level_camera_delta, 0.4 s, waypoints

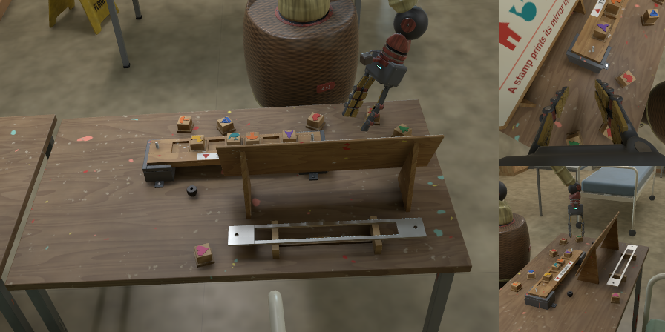R 220 1046 1240, -43 88 -20, -45 -1 89, 58. Base. Camera 1160, -5 70 72, 100 7 0

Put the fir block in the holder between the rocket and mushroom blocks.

R608524513487475520500 B500500500
